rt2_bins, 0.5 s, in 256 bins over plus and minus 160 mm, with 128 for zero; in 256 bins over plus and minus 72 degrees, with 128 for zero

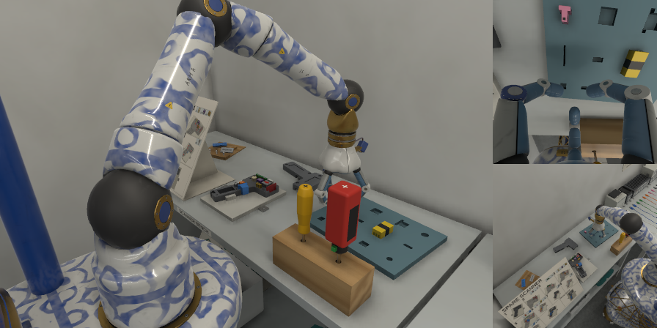R 536 0 870, 0 2 -100, -49 -87 -1, 38, tips 0 -27 133, 23 14 132, -24 13 132. Base. Camera -70 -424 1303, 57 71 -42, 77 -64 -5

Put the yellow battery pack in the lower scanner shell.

0 149 51 115 128 128 119 188 128 128 128 128 128 128 128 128 128 128 128 128
